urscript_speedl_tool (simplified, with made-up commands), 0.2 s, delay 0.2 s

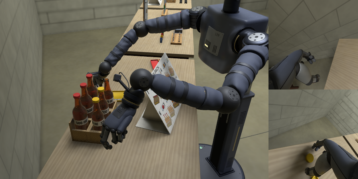R -249 876 1376, 0 100 0, -53 0 85, 69, tips 15 5 124, 24 90 126, 6 89 125, -10 40 66, -21 39 59. L -73 590 607, 0 100 0, 75 0 66, 44, tips 15 -17 125, 24 -76 126, 7 -77 125, -10 -40 66, -21 -39 59. Base. Camera 903, -1 54 84, 100 2 0

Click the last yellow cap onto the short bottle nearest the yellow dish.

right: speedl(in_tool([0.000, 0.001, 0.010, 0.00, 0.00, 0.00]), a=5)
right: rq_move(164)
right: set_thumb([0.000, 0.023, 0.000])
right: set_index([0.000, -0.040, 0.000])
right: set_middle([0.000, -0.037, 0.000])
right: set_ring([0.000, 0.000, 0.000])
right: set_little([0.000, 0.000, 0.000])
left: speedl(in_tool([0.000, 0.000, 0.000, 0.00, 0.00, 0.00]), a=5)
left: rq_move(137)
left: set_thumb([0.000, 0.000, 0.000])
left: set_index([0.000, 0.000, 0.000])
left: set_middle([0.000, 0.000, 0.000])
left: set_ring([0.000, 0.000, 0.000])
left: set_little([0.000, 0.000, 0.000])
set_base([0.000, 0.000, 0.00])
